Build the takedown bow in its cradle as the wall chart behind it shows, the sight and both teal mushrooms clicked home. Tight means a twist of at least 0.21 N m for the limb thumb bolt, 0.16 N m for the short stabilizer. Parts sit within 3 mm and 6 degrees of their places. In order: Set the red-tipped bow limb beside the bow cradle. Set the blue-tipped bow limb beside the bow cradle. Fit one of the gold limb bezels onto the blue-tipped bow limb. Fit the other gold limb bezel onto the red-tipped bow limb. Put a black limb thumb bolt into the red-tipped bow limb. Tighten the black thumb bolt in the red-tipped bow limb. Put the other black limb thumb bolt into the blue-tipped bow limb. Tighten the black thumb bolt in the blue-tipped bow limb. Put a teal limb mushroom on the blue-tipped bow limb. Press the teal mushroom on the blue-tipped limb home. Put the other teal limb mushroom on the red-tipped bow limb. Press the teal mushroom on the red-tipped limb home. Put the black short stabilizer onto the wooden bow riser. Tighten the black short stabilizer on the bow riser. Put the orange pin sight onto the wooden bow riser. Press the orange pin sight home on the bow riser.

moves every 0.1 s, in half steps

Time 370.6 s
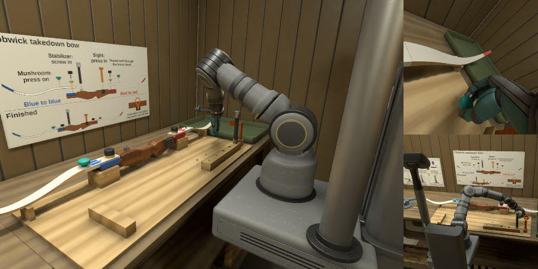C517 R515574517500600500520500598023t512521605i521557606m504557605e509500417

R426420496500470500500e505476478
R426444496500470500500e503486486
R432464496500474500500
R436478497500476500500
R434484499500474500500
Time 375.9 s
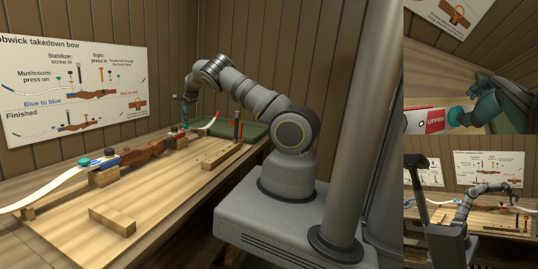C517 R479564521500600498474502596038t513514604i520564606m505564606e510504424

R498482504t500504501
R500476502
R500476502t500502500
R502484500t500498500
hold
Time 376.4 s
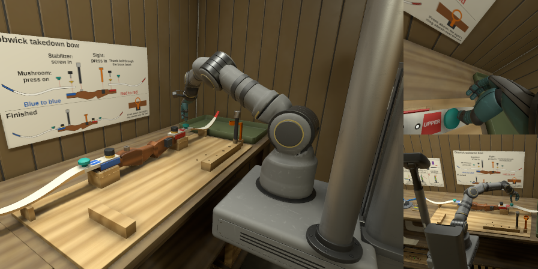C517 R479561521500600500474500597035t513517605i520564606m505564606e511503423

hold
hold
R502486498500498500500t500497500i500501500m500502500
R508470496500496500500t500496500i500502500
R520448493500492500500t500497500e513472489
R535432488500486500500e523456485
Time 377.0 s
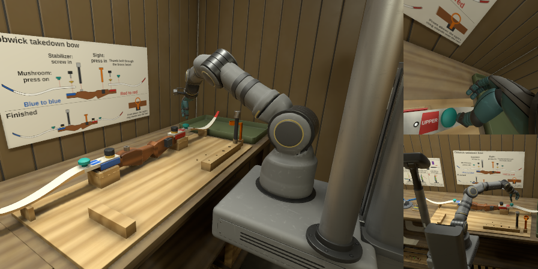C517 R480557521500600500472500596041t512513605i520566606m505566606e512500422

R557428481500474500500e541438482
R582430472500464500500e561422481
R606442464498452500500
R622454458498444500500
R633464455500440500500
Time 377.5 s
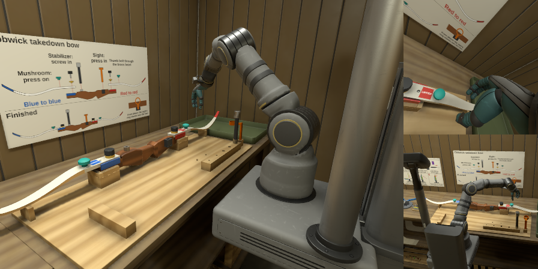C517 R497544515500600500449500586041t512512605i520566606m505566606e524486418

R637472453500438500500
R637474451500438500500
R637478453500438500500
R628480457500442500500
R616486460500446500500
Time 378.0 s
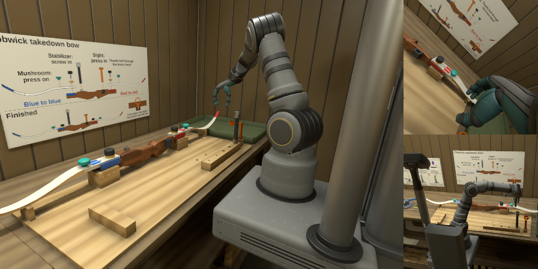C517 R524539506500600501418499558041t512512605i520566606m505566606e541477416

R594492469498456498500
R571500476498466498500
R547504486498478498500
R526506491
R512504497
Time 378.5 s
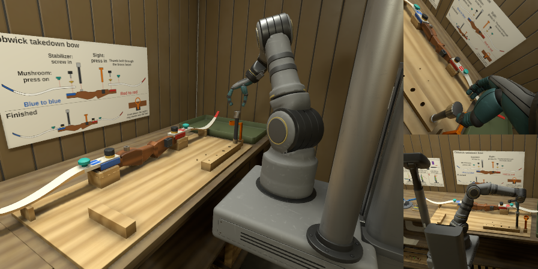C517 R538538501500600500407500537041t512512605i520566606m505566606e547478419

hold
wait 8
R498500500
hold
hold
R498510500e492502504
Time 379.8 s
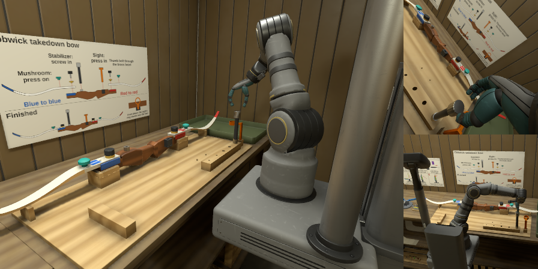C517 R539539501500600500407500537041t512512605i520566606m505566606e547478419

R498520500
R498536500
R498542500500498500500
R498542500
R498536500t500504500i500496500m500496500
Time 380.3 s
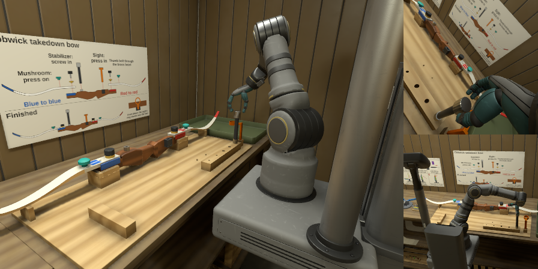C517 R538546501500600500407500536041t512512605i520566606m505566606e545479421

R498524500t500506500i500494500m500494500
R498516500i500494500
R500508500t500505500i500493500m500494500
Rt500505500i500493500m500494500
Ri500493500m500494500
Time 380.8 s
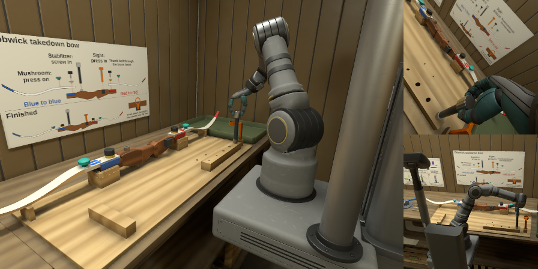C517 R538548501500600500407500536026t513519605i520556606m505557606e545479421

Rt500500499i500497499m500498499
Rt501511498i499494498m500495498
Rt502522494i499490497m500491496
Rt503529490i498487496m500488495
Ri498487495
Rt503528490i498485495m499486494
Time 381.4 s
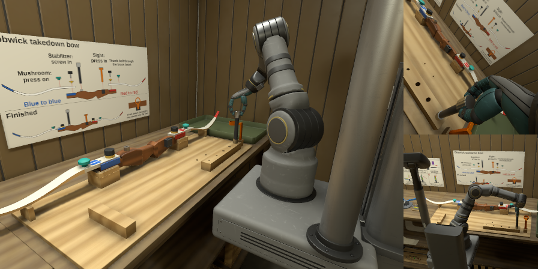C517 R538549501500600500407500536022t513521604i521555605m505556605e545479421

Rt503527490
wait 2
R498486500
R496470498
R486456493500496500500
R473450485500492500500
R448452469500484500500
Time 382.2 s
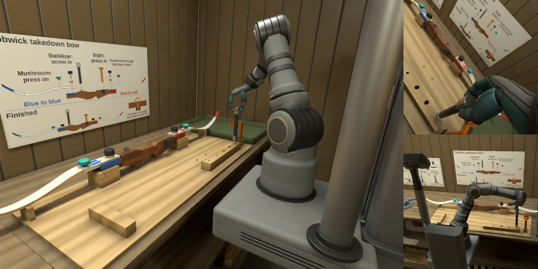C517 R537543500500600500406500535022t513521604i521555606m505556605e545478419

R422456454500476500500
R401462441500468500500
R385468432500462500500
R378472427498460500500
R376476425498460500500
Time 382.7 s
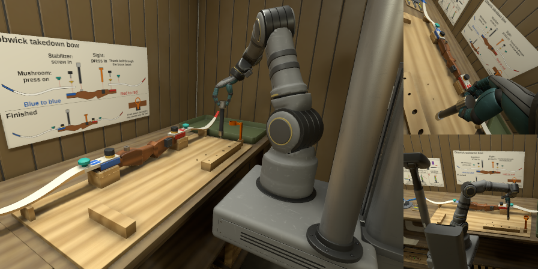C517 R518536489500600500401500514022t513521604i521555606m505556605e544474411

R374478423498460500500
R374478425500460502500
R374478425500460502500
R376478425500458502500
R376480425500458500500i496484495
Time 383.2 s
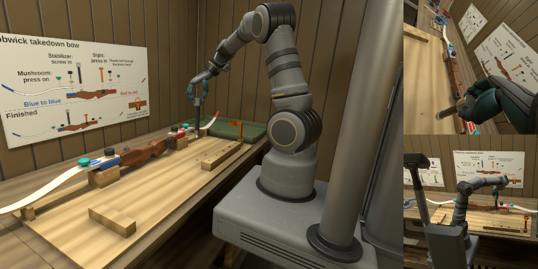C517 R493531473500600500401500486022t513521604i521555606m505556605e541473406

R376480423500458500500
R374480423500460500500
R374478423500460502500
R376478425498460500500e442524507
R376478425498460502500e435532511
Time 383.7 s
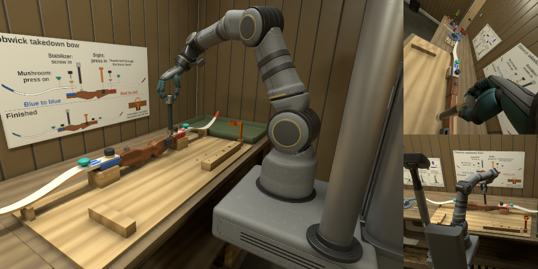C517 R467527458500600500409500459022t513521604i519555606m505556605e533476407

R376480425500460500500
R376480425500460502500
R385484432500462500500
R397488438500466502500
R418494452500474502500
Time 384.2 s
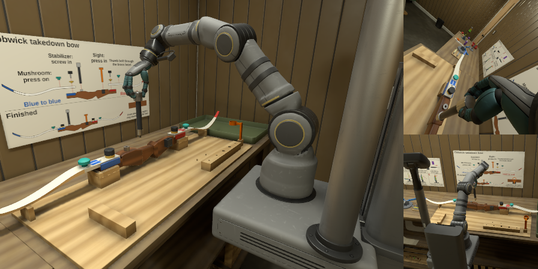C517 R443524444501600500423501436022t513521604i519555606m505556605e519486411

R438498463500480502500
R461502476
R477504487500492500500
hold
R496502498
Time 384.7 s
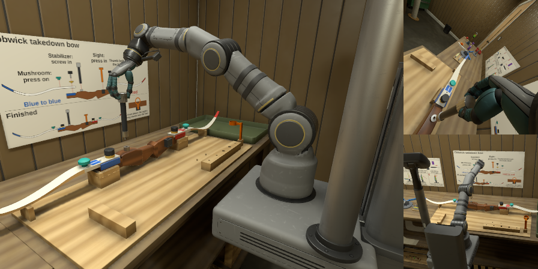C517 R434524438500600500430500429022t513521604i519555606m505556605e512494413

hold
hold
hold
hold
Rt502527490i498484494m500487495
hold
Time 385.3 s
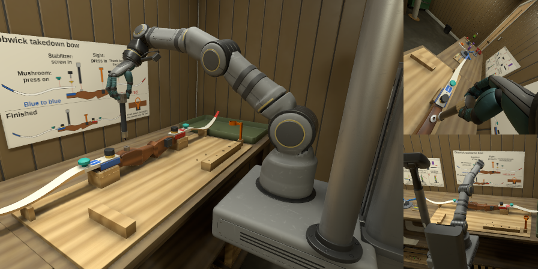C517 R434525438500600500430500428022t513521604i519555606m505556605e512494413

hold
hold
hold
R504496502
hold
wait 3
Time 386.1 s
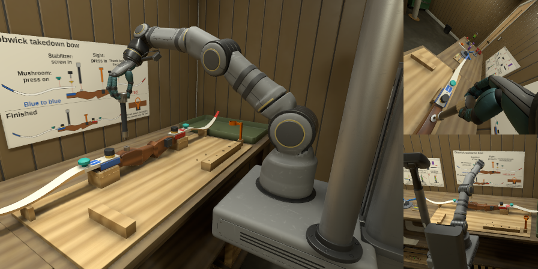C517 R435524438500600500430500429022t512521604i519555606m505556605e512493413

R502512500498500500500
R504526500
R504534500
R504532500498500500500
R504524500
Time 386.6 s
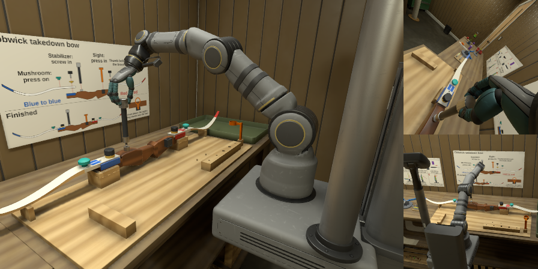C517 R435530438500600499430500429022t512521604i519555606m505556605e513492413

R502516500
R502508502
hold
hold
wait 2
R500502500
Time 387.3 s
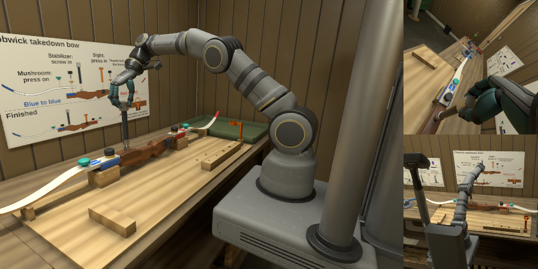C517 R435531438500600499430499429022t512521604i519555606m505556605e513492412

R500506500
hold
R502504500500504500500
R502500500500524500500
R500500500500550500500
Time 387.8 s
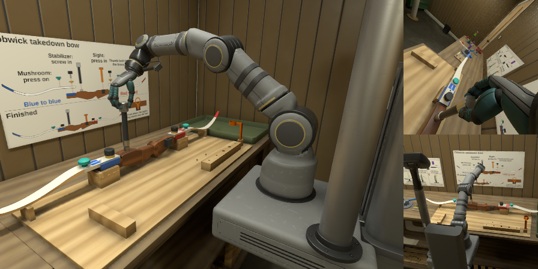C517 R435532438500600499428499431022t512521604i519555606m505556605e513491412

R500500500500586500500
R500500502500614500500
R500502502500634500500
R502502502500640500500e551448409
R502502502500642500500
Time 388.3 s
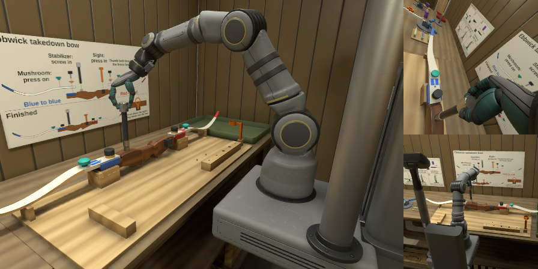C517 R435532438500600499400500498022t511521604i519555606m505556605e524477397

R500502502500642500500
R500502504500644500500
R498502504502644500500
R498500504502644500500e421562408
R498500502504644500500
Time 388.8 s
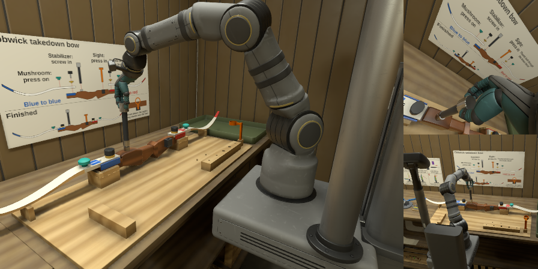C517 R435532439499600498443501582022t511521604i519554606m505556605e520479380

R500500502504644498500
R500500500502642498500t503521493i499488496m500490496
R500502500502624498500t501507499i500496499m500497499
R500502500502596498500t500499500i500501500m500501500
R502502498500540498500i499501500m500501500
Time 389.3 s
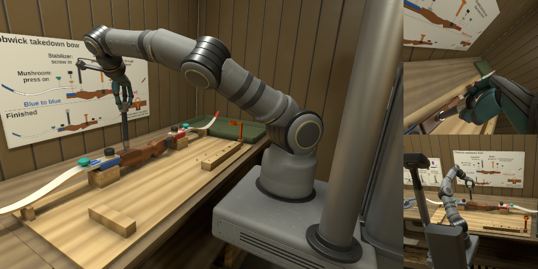C517 R434532439498600501530500595024t510519605i520555606m505557606e500499381

R502502498500482500500t501498500i499502500m500501500
R502500498498424500500t501498500i499502500m500501500
R504498498500388500500t501495500i500506500m500504500
R504500500500366500500t501498500i500506499m500504499
R504502500500358500500i501504499
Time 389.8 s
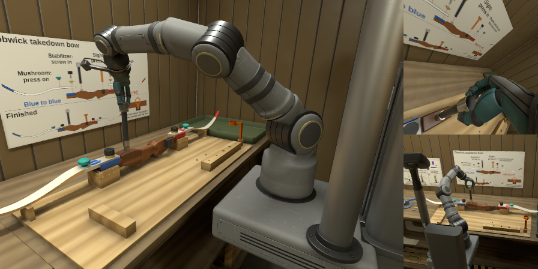C517 R435532439499600499488500599033t511515604i519561606m505561606e510489375

R502502502500356500500t501501500i501501500m501501500
R502500500500356500500i501499500
R500498502502358500500t501501500m500499500
R500494502502358502500i500499500m500499500
R500492502502358504500e506504582
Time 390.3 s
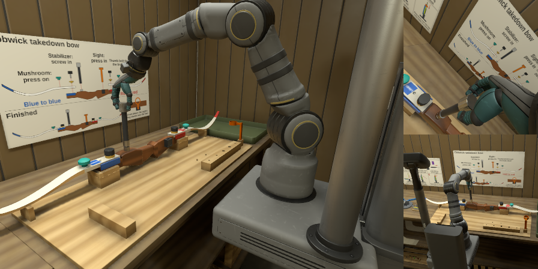C517 R435533438502600499410502544033t513517604i520562605m505562605e525476389

R500492502500356504500
R500494502498356504500
R498496502498358504500t500503500i500497500m500497500
R500498504498376502500t500505500i500495500m500495500
R502500504498398502500i500495500m500495500
